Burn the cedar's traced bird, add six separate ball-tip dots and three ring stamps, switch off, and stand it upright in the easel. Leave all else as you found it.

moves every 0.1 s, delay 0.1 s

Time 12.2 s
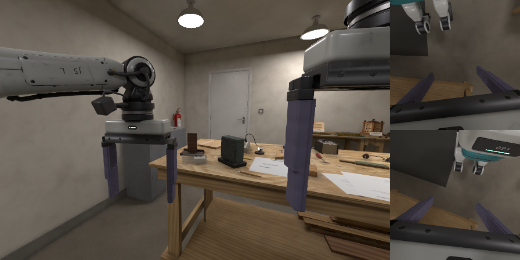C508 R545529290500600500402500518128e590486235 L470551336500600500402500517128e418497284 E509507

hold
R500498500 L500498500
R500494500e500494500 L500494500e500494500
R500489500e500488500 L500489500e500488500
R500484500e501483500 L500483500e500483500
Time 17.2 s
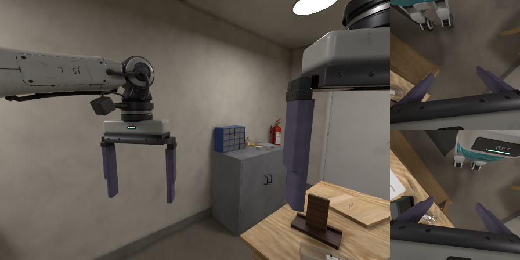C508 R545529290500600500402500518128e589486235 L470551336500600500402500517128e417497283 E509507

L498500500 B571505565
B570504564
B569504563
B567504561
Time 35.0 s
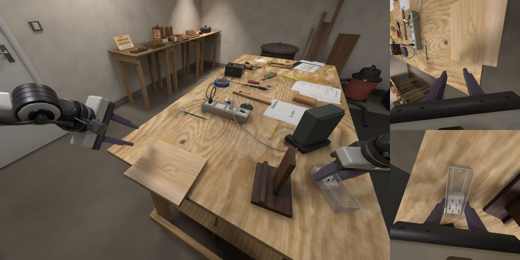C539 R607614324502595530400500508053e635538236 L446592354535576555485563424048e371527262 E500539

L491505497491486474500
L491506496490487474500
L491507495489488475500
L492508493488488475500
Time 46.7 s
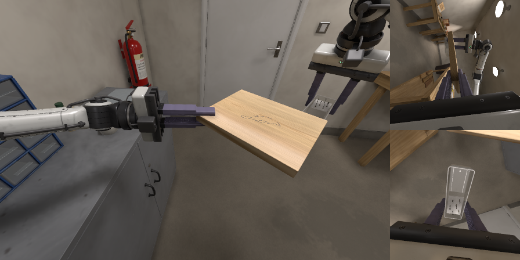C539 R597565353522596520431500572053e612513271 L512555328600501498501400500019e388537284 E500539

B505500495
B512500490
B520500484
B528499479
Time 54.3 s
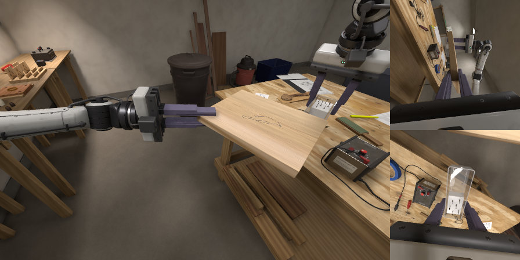C539 R598565353521595521431500572053e613513271 L512555329600501498501400500019e388537284 E500539

B555498462
B552498464
B549498466
B547498468
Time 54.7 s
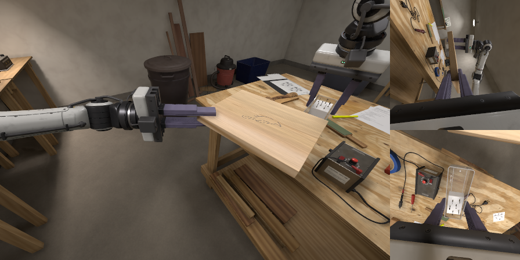C539 R598565353521595521431500572053e612513270 L512555329600501498501400500019e387537280 E500539

B544499470
B540499472
B537499474
B534499476
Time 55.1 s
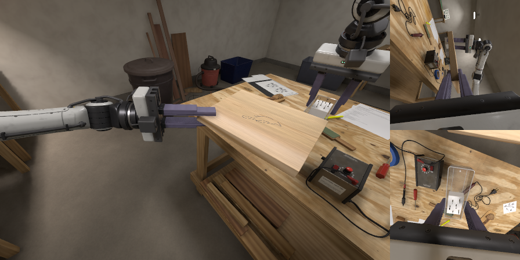C539 R598565353521595521431500572053e613513271 L512555329600501498501400500019e388537284 E500539

R500500500 B531500479
B527500481
B524500484
R499499500 L499498499 B520499486
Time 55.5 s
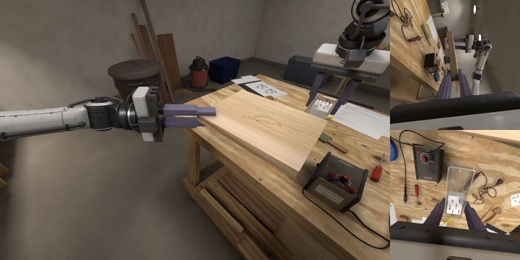C539 R598565353521595521431500572053e613513271 L512555329600501498501400500019e388537284 E500539

B516500489
B512500491
B509500494
B506500496
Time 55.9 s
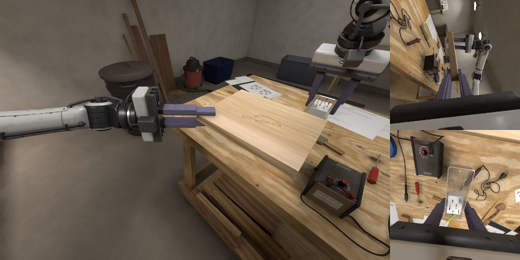C539 R597565354521595521431500572053e612513271 L512555329600501498501400500019e387537284 E500539

hold
R500499499
hold
hold
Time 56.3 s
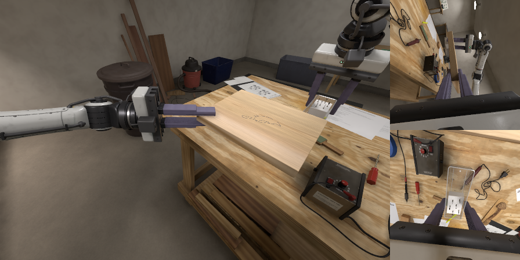C539 R597565353521595521431500572053e613513272 L512555329600501498501400499019e388537284 E500539

hold
R504513501 L502514501500500500500
R508527501 L504531503
R512540502500501500500 L507545505500501499500
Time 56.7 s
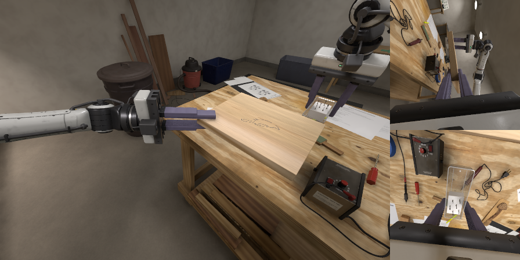C539 R600573354522595521431500572053e614515271 L513564330600502497502400499019e389540286 E500539

R515547503500502500500 L508552505
R515551503500502500500 L508557505500501499500e518534510
R515552502500503500500 L508558505500502499500e522533510
R512550501 L508559505499502498500e526536509
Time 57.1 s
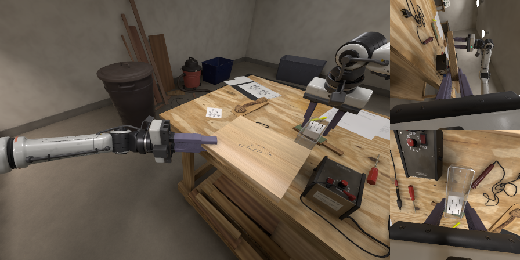C539 R606593355522596519434500575053e617524272 L516586331600502494502400499019e397555290 E500539

R509547501500501501500 L507558505499501499500
R504539500500501501500 L505553504
R501531500 L503546502500500499500
R500522500 L501535500
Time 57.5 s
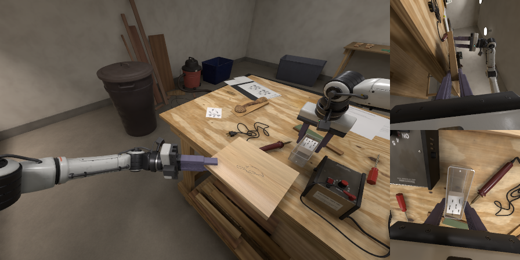C539 R608611355522596519435500576053e618531273 L519610333600501493501400499019e408569291 E500539

R500515500 L501525500
R500507499 L503512503
R500502499 L506503505
R500502499500500500500 L507500507
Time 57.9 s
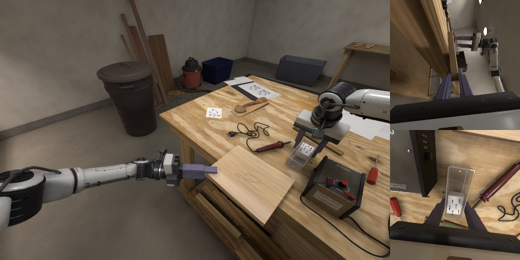C539 R608614355522596519435500576053e618533273 L520617334600500493500400500019e414575291 E500539

L506500505500500500500
L503500504
hold
hold
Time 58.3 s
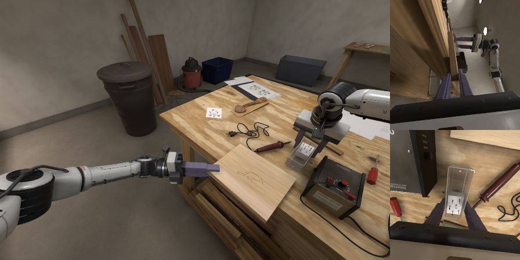C539 R608614355522596519435500576053e618532273 L522617335600500492500400500019e416575292 E500539

hold
R500502500500500500512 L500501500500500501527
hold
L500501500
hold
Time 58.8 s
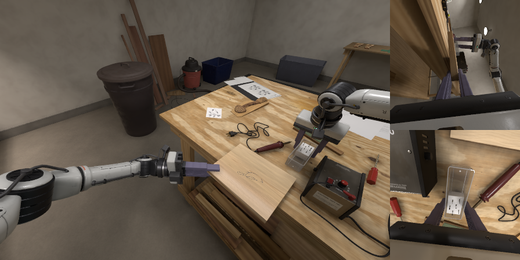C539 R608615355522596519435500576065e617533273 L522617335600500492500400500044e416575292 E500539

hold
L500500500500500500500
hold
hold
hold
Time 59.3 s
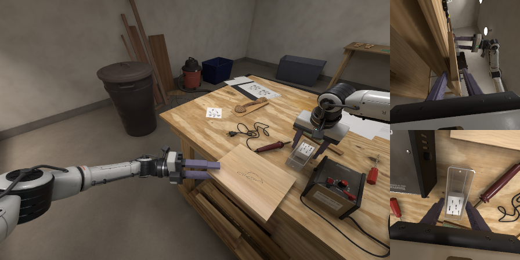C539 R608615355522596519435500576065e617533273 L522617335600501492500400500046e416575292 E500539

Le498508495
Le497516490
Le497518488
Le499516489
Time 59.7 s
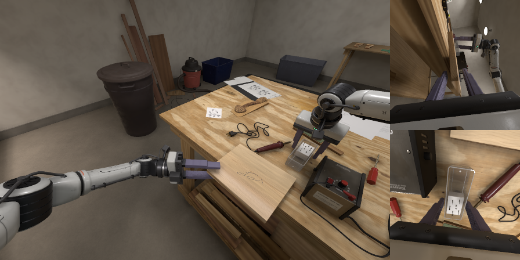C539 R608615355522596519435500576065e618533273 L522617336600501492501400500046e415580289 E500539

Le500516489
Le501516489
Le503516489
Le504516489
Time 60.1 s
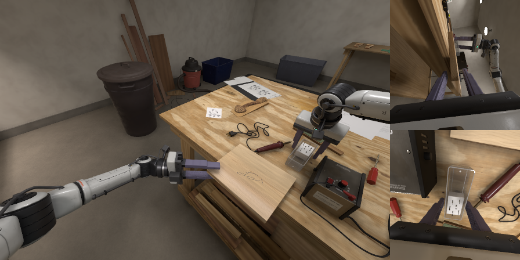C539 R608615355522596519435500576065e618533273 L522617335600501492501400500046e415587284 E500539

Re499496501 Le506516489
Le507516488
Le508515488
R500494499 L493500501e503511490
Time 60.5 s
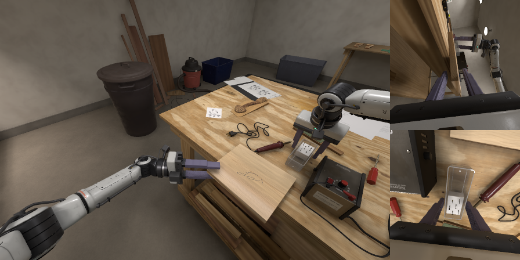C539 R608615355522596519435500576065e617532273 L522617335600501492501400500046e418594279 E500539

R500480500500501500500 L478500502e492503493
R496469502502504501500 L468497505500500502500e482495497
R491467505505510503500 L467491511500500506500
R486472509507516505500 L476482518501500511500
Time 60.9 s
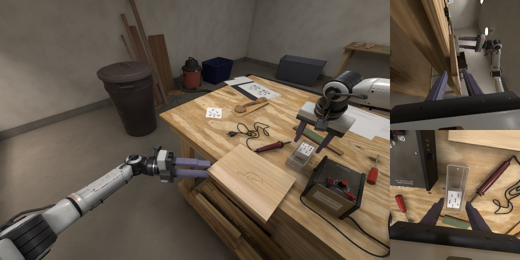C539 R606602357521595522443494582065e618528272 L509615339599507493507400500046e412592278 E500539

R481479512509521507500 L490474524502500516500
R478485513511524508500 L501468527502500519500
R476487514512525509500 L505465526501500521500
R476489515512526510500 L506463523501500523500
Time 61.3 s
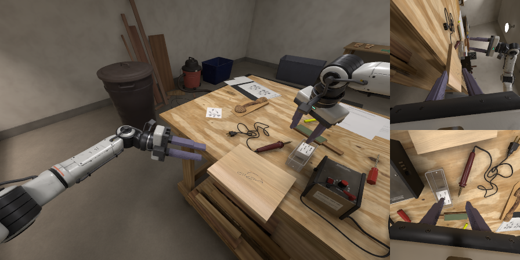C539 R597596362520594529473476593065e615525274 L509602349595532493532405497046e408575289 E500539

R476491515512526511500 L506461519502500524500
R476493514512525511500 L505459515502500525500
R476494514511525512500 L504455510502500527500
R476495514511524513500e492497507 L503451503502500529500
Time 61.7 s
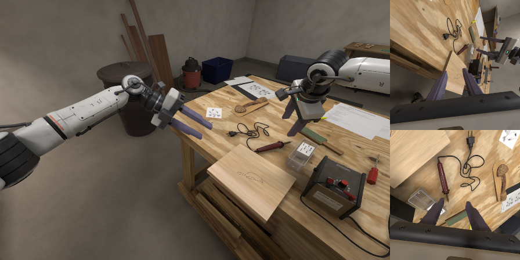C539 R586592369518591539515459590065e612525278 L511584356576565494565424494046e416549300 E500539

R477497514511524514500 L503449497502500530500
R476498514511524514500 L502448490502501530500
R476500514511524515500 L501447482502501530500
R476500514511524516500 L501448476502500529500
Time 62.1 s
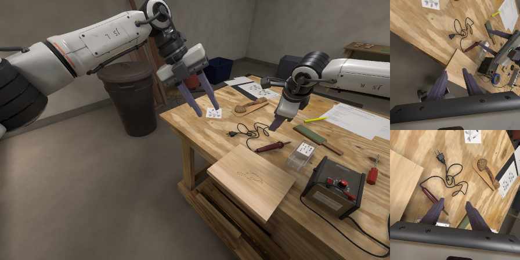C539 R576592375515587548554453569065e608525281 L512561352539592497592461491046e437520300 E500539

R476502513510523516500 L501451471502500527500
R476503514510523517500 L500458470502501524500
R476505514510523517500 L499467474501501519500
R476506514510522518500 L499478482500500512500
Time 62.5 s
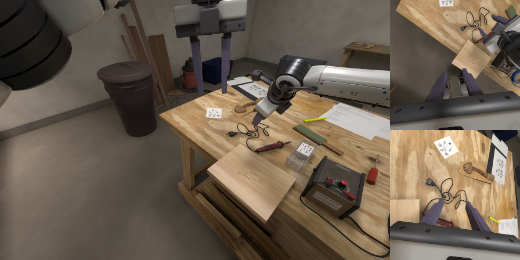C539 R564593382512581557587464533065e604529285 L511541339502600500599498490046e460505291 E500539

R476508514509522519500 L499490491500500505500
R476509514509521519500
R476510514509520518500e488509508
R480510512508518517500e488509508
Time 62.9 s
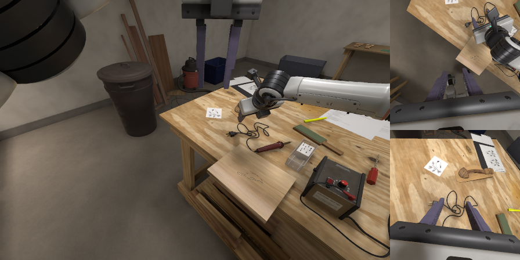C539 R555597388509576564599485504065e599533289 L511540338499600500599501490046e463503288 E500539

R484509509506514514500e491511506
R489507506504509510500
R495503503
hold
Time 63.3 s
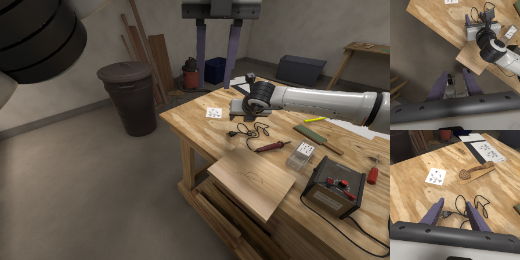C539 R550600391508573567599500488065e596537291 L511540337500600500599500490046e463503288 E500539

R500499500500500500500
hold
B500500498
B503500491
B506500481
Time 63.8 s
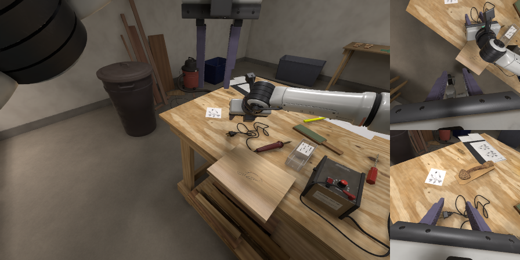C539 R550599391508573568599500488065e595537292 L511540338500600500599500490046e463503288 E500539

L501501501 B509500470
R502501500 L502501501 B512499460
B516499450
L502500500 B518499442
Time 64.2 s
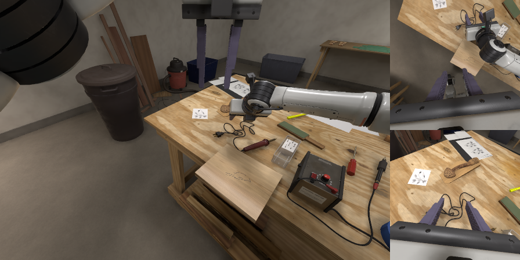C539 R550599391508573567599500488065e594537293 L512540338500600500599500490046e462503287 E500539

R501501500 B520499436
B521499431
B523499426
R501500500 B523498423
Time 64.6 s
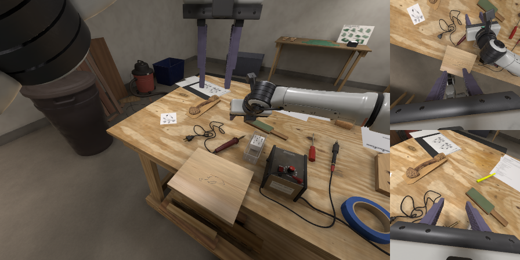C539 R551599390508573567599500488065e596537291 L512540337500600500599500490046e464503288 E500539

R501500500500501500500 B524498422
B524498423
R499500500500500500500 B523499425
L500500500 B522499428
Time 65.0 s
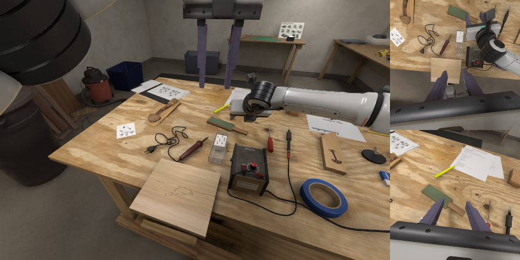C539 R551599390508573567599500488065e596537291 L512540337499600500599501490046e464503288 E500539

B521499432
B519498439
B516499447
B514499455
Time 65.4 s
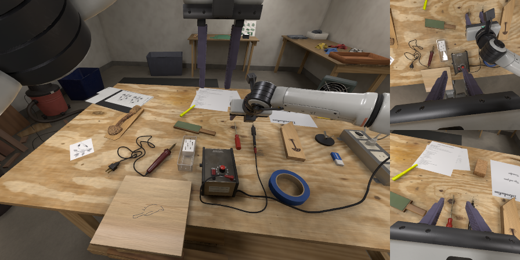C539 R551600390508573567599500488065e595537292 L512540337499600500599501490046e463503287 E500539

B511500464
R499500500 L499500500 B508500474
R498500500 B504500485
R497499500 L498499500
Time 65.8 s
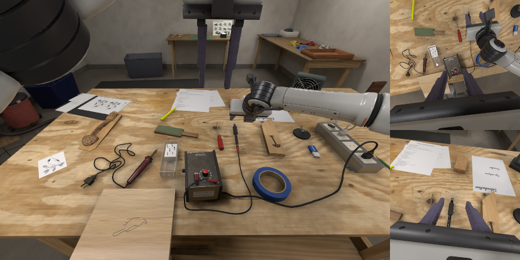C539 R550600390508573567599500488065e596537291 L512540337499600500599501490046e464503288 E500539

hold
hold
hold
hold
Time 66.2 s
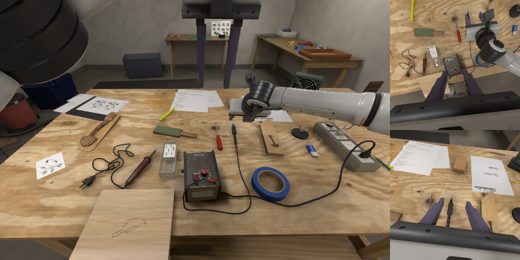C539 R550599390508573567599500488065e596537292 L511540338500600500599500490046e464503288 E500539

R494500501500500500475 L500505498500500500480
R489500501 L499511496
R492500501 L497518493
L497524490
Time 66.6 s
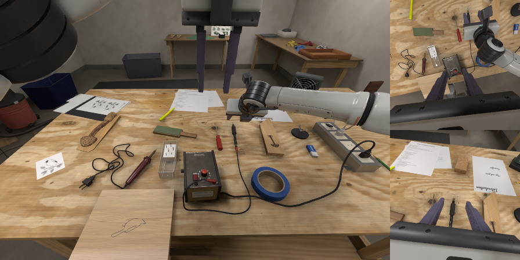C539 R547599391508573567599500488059e593537293 L511544336499600501599501490042e457504291 E500539

R500500500500499500500 L498531487
L497536485
L496542482499499500500
L496546480
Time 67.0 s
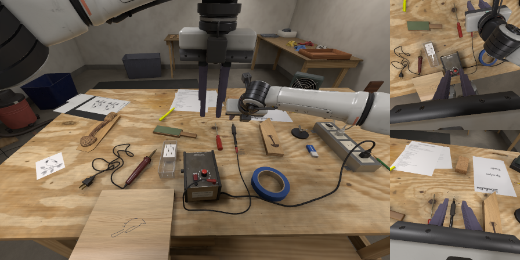C539 R547599391508573567599500489040e594537293 L509560329499600500600501491026e444509296 E500539

L496547480
L496545481
L496538484
L497528488
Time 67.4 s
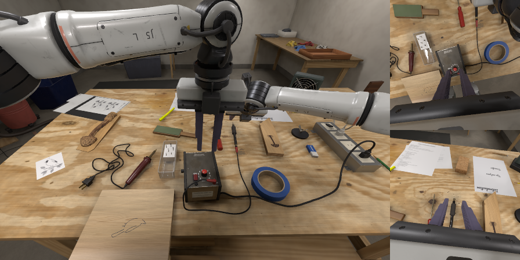C539 R547599391508573567599500489040e594537293 L507580321499600500600501491026e436517299 E500539

L499515493
hold
hold
hold
R500512502 L499515501
